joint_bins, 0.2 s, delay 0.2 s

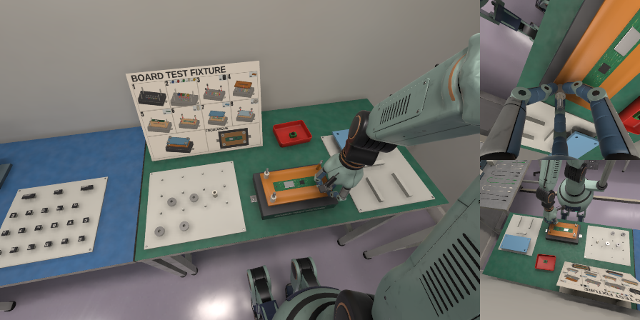R joints 21 2 135 7 33 -27, 276 -112 83, -1 0 -100, 100 0 -1, 10, tips 0 -13 145, 12 6 145, -11 6 145. Torso joints 165. Base. Head -10 56. Camera 50 198 643, 55 -10 -83, -17 -98 0

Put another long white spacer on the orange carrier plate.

128 126 128 128 130 125 27 128 123 129 134 131 130 122 131 130 128 128 128 128 128 128
